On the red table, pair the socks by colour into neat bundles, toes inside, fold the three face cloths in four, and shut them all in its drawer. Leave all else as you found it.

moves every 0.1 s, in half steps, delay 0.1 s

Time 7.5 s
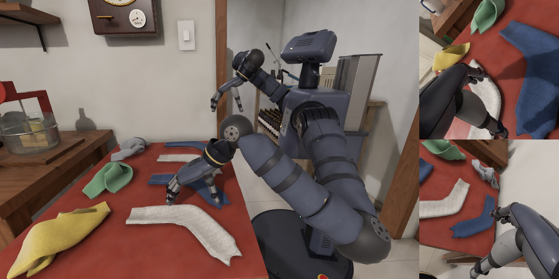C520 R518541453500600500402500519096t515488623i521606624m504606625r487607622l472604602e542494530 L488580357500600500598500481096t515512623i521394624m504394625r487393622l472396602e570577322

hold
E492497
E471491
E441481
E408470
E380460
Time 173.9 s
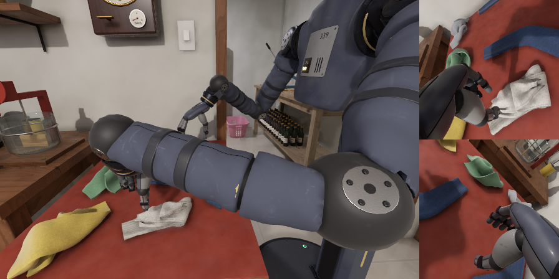C520 R484563430500600500402500480066t515506624i521587625m504587625r488588621l473588610e559549486 L459573347500600500528500404020t515478624i515429625m507456575r490460566l479461559e534532293

L490502497
L492502494500502500500t500505500i500495500
L492502496t500504500
L492502496t500506500i500495500
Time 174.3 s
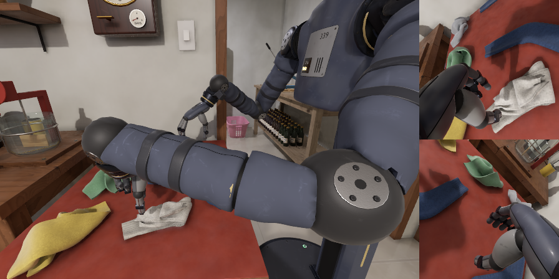C520 R484563430500600500402500480066t515506624i521587625m504587625r488588621l473588610e559549486 L457573346500600500527500404029t515483624i515423625m507456575r490460566l479461559e533531294

L490504497t500504500
L490504495t500506500i500494500
L492502494500502502500t500504500
L492502496t500505500i500495500
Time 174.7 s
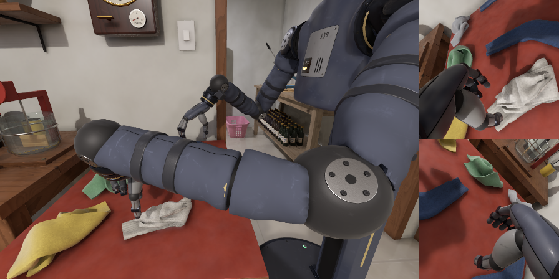C520 R484563431500600500402500480066t515506624i521587625m504587625r488588621l473588610e559549486 L455574345500600500527500404038t515489624i515417625m507456575r490460566l479461559e532531295

L492502496
L494502496t500503500i500497500
L496500498
L498500500
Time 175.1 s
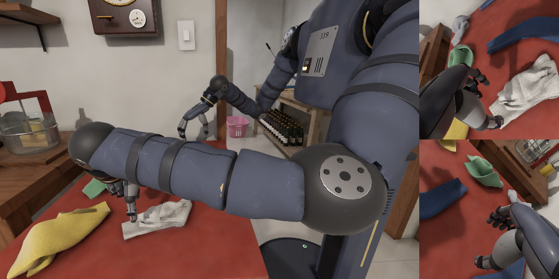C520 R484563430500600500402500480066t515506624i521587625m504587625r488588621l473588610e559549486 L453574345500600500526501404044t515493624i515413625m507456575r490460566l479461559e531530296

hold
hold
L500502502500504500500t500497500i500503500
L500504504500508500500t500493500i500507500m500500497r500500498l500499498
L500508506500514500500t500499500i500501500m499500500r500499500l500499500
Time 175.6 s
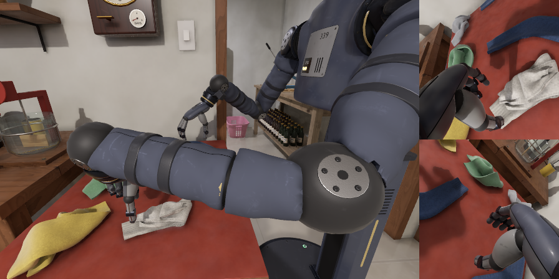C520 R484563430500600500402500480066t515506624i521587625m504587625r488588621l473588610e559549486 L453575345500600501525501403043t515493624i515414625m507456574r490460566l479461559e530530296

L500512508500518500500t500494500i500505500m500500499r500500499l500500499
L498516508500520500500t500498500i500503500m500500501r500500501l500500501
L499518510500520500500t500498500i500503500
L498520508500516500500t501494500i501507500m500500498r500500498l501500499
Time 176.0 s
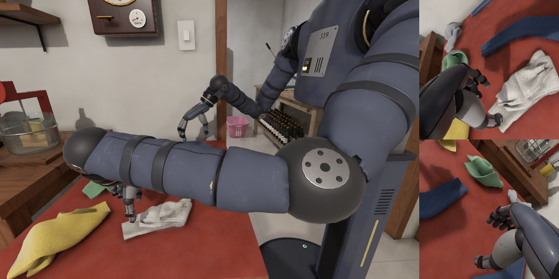C520 R484563430500600500402500480066t515506624i521587625m504587625r488588621l473588610e559549486 L453578347500600501512501401035t515487624i515419625m506456574r490460565l478461559e527529300

L500520506500510500500t500496500i500504500m500500501r500500501l501500501
L500520502r500500501
L500520500t500497500i500504500m500500501r500500501l500500501
L500518500t500499500i499500500
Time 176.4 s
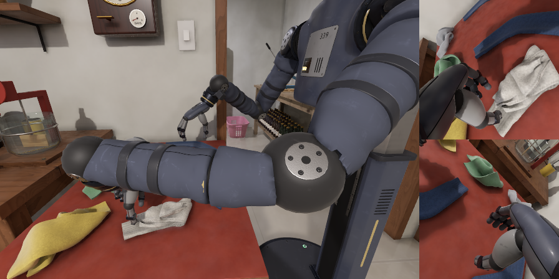C520 R484563431500600500402500480066t515506624i521587625m504587625r488588621l473588610e559549486 L453582348500600501505501400029t515484624i515424625m506456574r490460566l479461560e526530303

L500516502i500499500
L500512502
L500508500i500499500m500500501
hold
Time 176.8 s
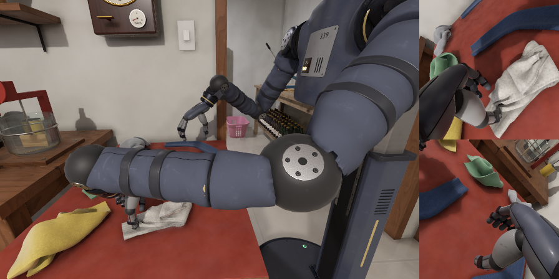C520 R484563431500600500402500480066t515506624i521587625m504587625r488588621l473588610e559549486 L453585348500600501505501400028t515483624i515424625m506456574r490460566l479461559e526530304

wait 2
Lt500497500i500503500m500500499
Lt501492499i501508499m500500498r500500499l500500499
Lt500497500i500503500m500500499r499500500l500501500
Lt500501500i500499500m500500501l500500501
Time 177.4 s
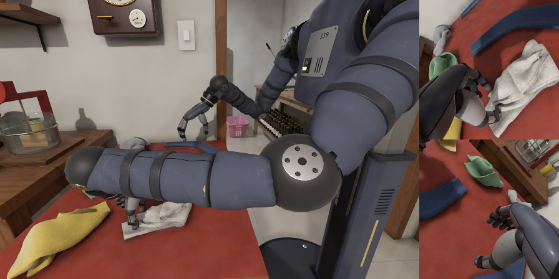C520 R484563430500600500402500480066t515506624i521587625m504587625r488588621l473588610e559549486 L453585348500600501506501400021t515478624i516428625m506456573r490460565l479461559e526530304

Lt500499500i500501500m500500501l500500501
Lt500494499i500507499m500500499r500500499l500499499
Lt500499500i500501500m499500500r501500500l501500500
Lt500495499i500504499m500500499r501500499l501500499
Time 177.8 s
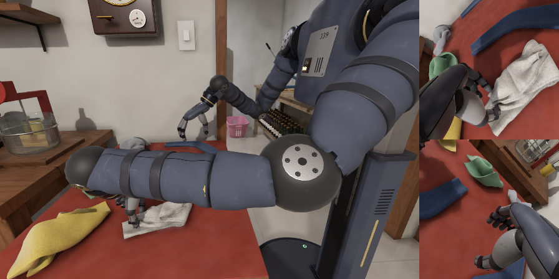C520 R484563430500600500402500480066t515506624i521587625m504587625r488588621l473588610e559549486 L453585348500600501506501400016t515475624i515431625m506456573r490460565l478461559e526530304

Lt500491498i501508498m500500497r500500497l500500498
Lt501486497i502513497l500500497
Li501510498m500500497r500500497
Lt500493499i500507499m500500497r500500497l501499498
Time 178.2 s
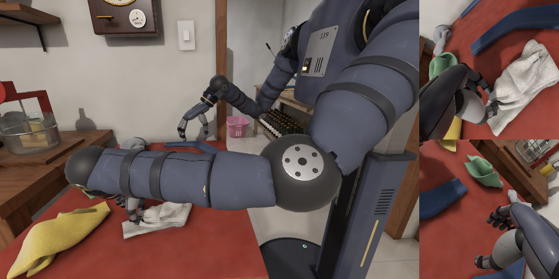C520 R484563430500600500402500480066t515506624i521587625m504587625r488588621l473588610e559549486 L453585348500600501506501400000t516464621i517442622m506456570r490460563l479461557e526530304

Lt500496499i500504499m500500497l501499498
Lt500496499i500504499m500500497r500500497l501499498
Lt500495499i500505499m500500497r500499497l500500498
Lm500500497l500500498
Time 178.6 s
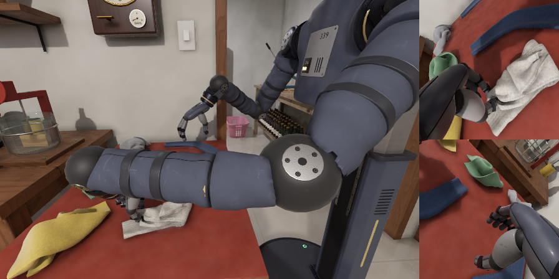C520 R484563430500600500402500480066t515506624i521587625m504587625r488588621l473588610e559549486 L453585348500600501506501400000t516461621i516444622m506456566r490460559l479460554e526530304

Lt500495499i501505499m500500497r500499498l500500498
Lt500494499i501506499m500499498r500499498l500499498
Li501506498m500499498
Lt500493498i501507498r499499499
Lt500492498i501508498r499499499l500499499
hold
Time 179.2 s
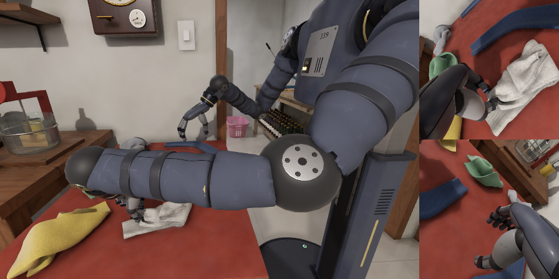C520 R484563430500600500402500480066t515506624i521587625m504587625r488588621l473588610e559549486 L453585348500600501506501400000t516461623i516445624m507455563r490457556l478458551e526530304

Li501509497r500499499
Lt501491497i502510497
Lt501490497
hold
Li501510496
Lt500489496i501511496
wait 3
L502496500
L504492500
L506486502
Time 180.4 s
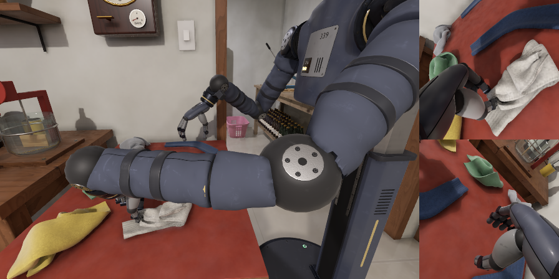C520 R484563430500600500402500480066t515506624i521587625m504587625r488588621l473588610e559549486 L453585348500600501506501400000t516461623i516445625m507455563r490457556l478458551e526530303

L508480502
L508476502
L508478500t501489496
L506482500
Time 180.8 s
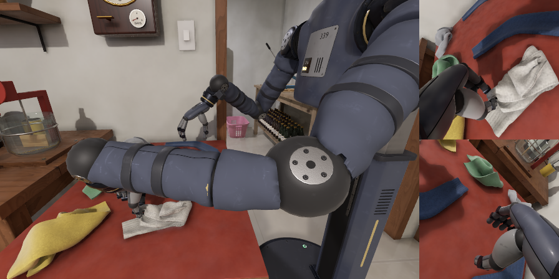C520 R484563430500600500402500480066t515506624i521587625m504587625r488588621l473588610e559549486 L454580348499600501506501400000t515461623i516445625m507455563r490457556l478458551e527530301

L504488502
hold
L500498500
hold
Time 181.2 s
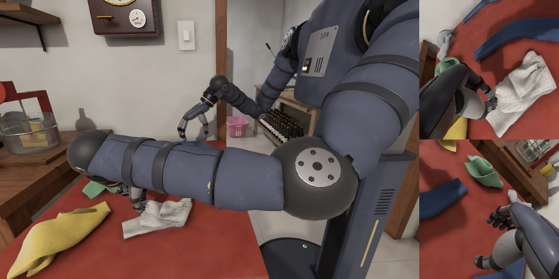C520 R484563430500600500402500480066t515506624i521587625m504587625r488588621l473588610e559549486 L455578348500600501506501400000t516461623i516445625m507455563r490457556l478458551e528530300

hold
L502498500
L504494502
L508490502
L510486501
L514482503
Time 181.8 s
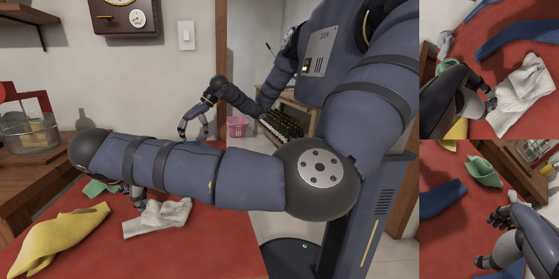C520 R484563431500600500402500480066t515506624i521587625m504587625r488588621l473588610e559549486 L456577348500600501506501400000t515461623i516445625m507455563r490457556l478458551e529530299

L516480503
L518480503
L518480503500500498500
L518480503
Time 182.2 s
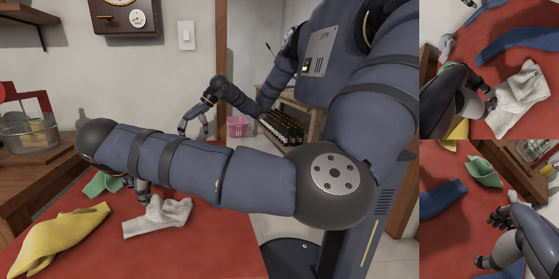C520 R484563430500600500402500480066t515506624i521587625m504587625r488588621l473588610e559549486 L460573349500600501506501400000t515461623i516445625m507455563r490457556l478458551e531530296

L516480503
L514482503
L512484503
L510488501
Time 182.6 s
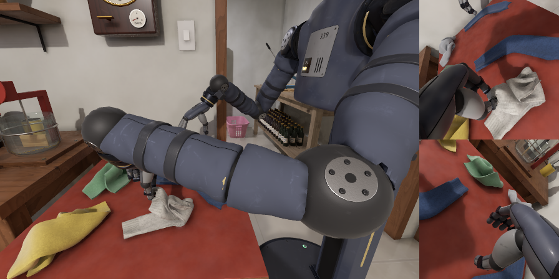C520 R484563430500600500402500480066t515506624i521587625m504587625r488588621l473588610e559549486 L463569350500600500506500400000t515461623i516445625m507455563r490457556l478458551e532530294

hold
L502498500
hold
hold
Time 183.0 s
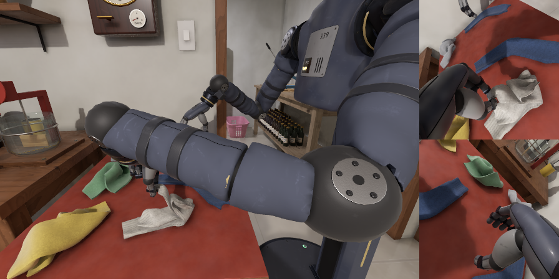C520 R484563430500600500402500480066t515506624i521587625m504587625r488588621l473588610e559549486 L464568350500600500506500400000t515461623i516445625m507455563r490457556l478458551e533530293

hold
hold
L504498502
L506496502500502500500
L512494501500504500500
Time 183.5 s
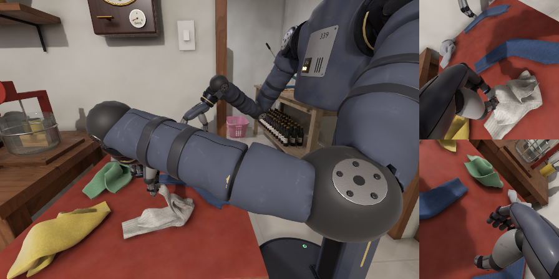C520 R484563430500600500402500480066t515506624i521587625m504587625r488588621l473588610e559549486 L465567350500600500505500400000t515461623i516445625m507455563r490457556l478458551e533530293

L518492501500506500500
L522492501500506500500
L524492501500508500500
L526494501500508500500
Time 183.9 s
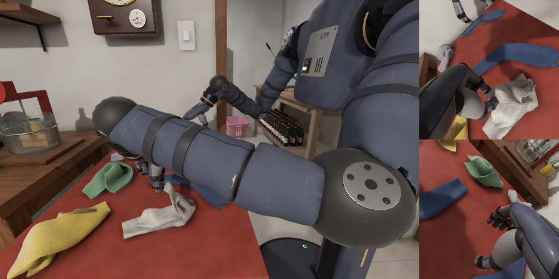C520 R484563430500600500402500480066t515506624i521587625m504587625r488588621l473588610e559549486 L469566350500600500500500400000t516461623i516445625m507455563r490457556l478458551e535530291

L526496503500510500500
L526498503500510500500
L526502501500510500500
L526504499500510498500
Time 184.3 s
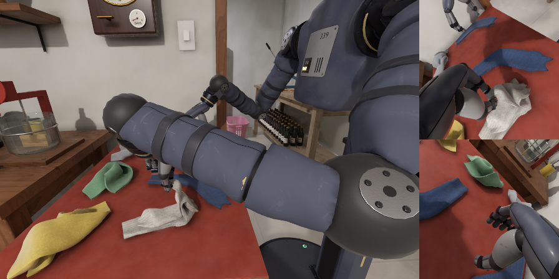C520 R484563431500600500402500480066t515506624i521587625m504587625r488588621l473588610e559549486 L475565350500600500493500400000t516461623i516445625m507455563r490457556l478458551e537531289

L526506497500510498500
L524508497500508500500
L520510497500508500500
L514508497500506500500
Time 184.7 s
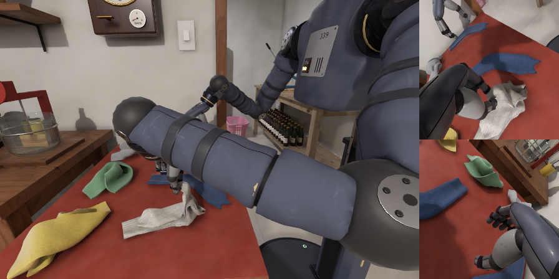C520 R484563430500600500402500480066t515506624i521587625m504587625r488588621l473588610e559549486 L480567350500600500487500401000t516461623i516445625m507455563r490457556l478458551e539532287

L508504500
L502502500500502500500
hold
L500500500
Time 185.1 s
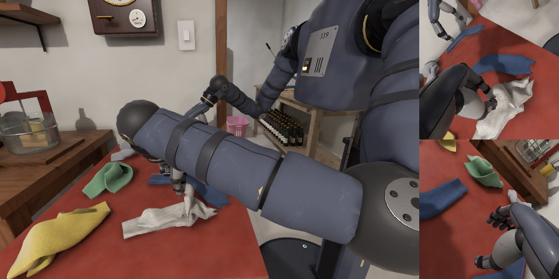C520 R484563430500600500402500480066t515506624i521587625m504587625r488588621l473588610e559549486 L481568350500600500485500401000t516461623i516445625m507455563r490457556l478458551e540532287

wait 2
L504500500
L510500499
L518500499
L524498497
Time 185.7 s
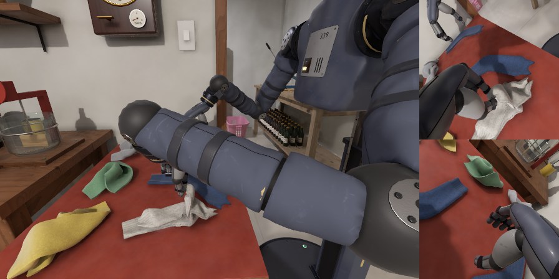C520 R484563430500600500402500480066t515506624i521587625m504587625r488588621l473588610e559549486 L482568349500600500485500401000t516461623i516445625m507455563r490457556l478458551e541532286

L528500496e519496479
L528500496
L526500497
L522500497
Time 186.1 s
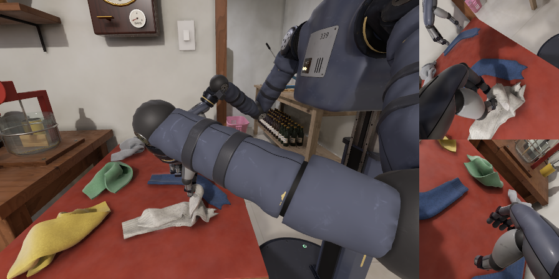C520 R484563430500600500402500480066t515506624i521587625m504587625r488588621l473588610e559549486 L488568349500600500485500401000t516461623i516445625m507455563r490457556l478458551e545532282

L516500497
L510500499
L504504500
L500510500
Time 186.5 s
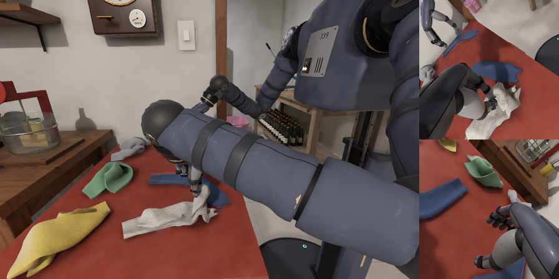C520 R484563430500600500402500480066t515506624i521587625m504587625r488588621l473588610e559549486 L490568348500600500485500401000t516461623i516445625m507455563r490457556l478458551e547532281

L498518500
L496524500
L494526500
L494524500
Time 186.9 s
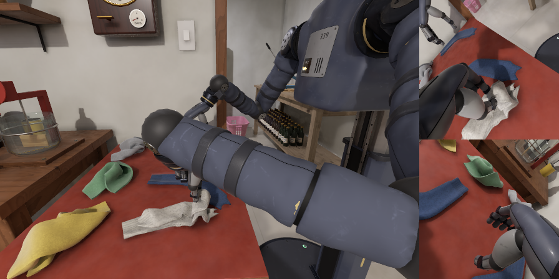C520 R484563430500600500402500480066t515506624i521587625m504587625r488588621l473588610e559549486 L490572348500600500485500401000t516461623i516445625m507455563r490457556l478458551e547533282

L492520498
L490516501
L488514501
L486514501
